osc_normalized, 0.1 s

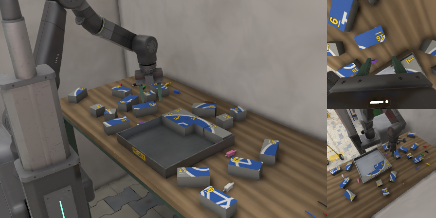R 126 -502 947, -1 -1 -100, -45 -89 1, 60. Camera -1097 134 1555, 79 -44 -43, -52 -85 -7

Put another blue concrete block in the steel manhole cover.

[0.166, 0.030, -0.009, -0.008, 0.007, -0.145, -0.10]
